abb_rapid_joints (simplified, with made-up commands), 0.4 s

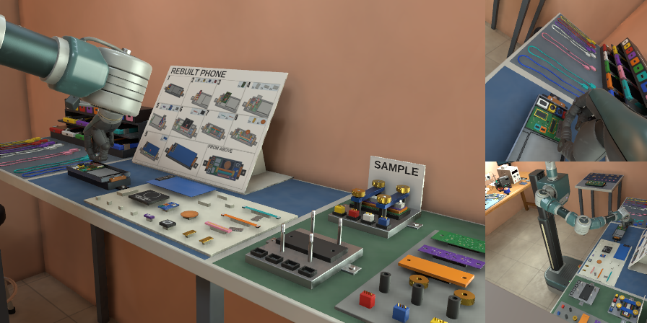R joints 69 10 -85 70 88 -51 -30, 551 169 31, 0 0 -100, 11 99 0, 0, tips 17 39 106, 20 51 108, 7 44 68, -10 41 60, -21 40 55. Torso joints 685. Base. Camera -48 -876 332, 72 65 -25, 68 -74 1
MoveAbsJ [69.3,9.6,-85.4,69.8,88.1,-50.7,-30.3], v10, fine, tool0;
g_MoveTo 0.0;
Set_thumb [17.1,39.2,105.6];
Set_index [20.0,50.7,107.6];
Set_middle [6.7,44.2,67.8];
Set_ring [-9.6,41.3,60.2];
Set_little [-21.1,40.0,54.6];
Set_torso [685.5];
Set_base [0.0,0.0,0.0];

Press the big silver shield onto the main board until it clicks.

MoveAbsJ [68.1,7.9,-83.9,65.7,91.6,-53.2,-40.6], v50, fine, tool0;
Set_thumb [17.2,41.3,104.8];
Set_index [19.4,49.7,106.4];
Set_middle [6.7,44.2,67.9];
Set_ring [-9.7,41.3,60.2];
Set_little [-21.0,40.5,54.0];
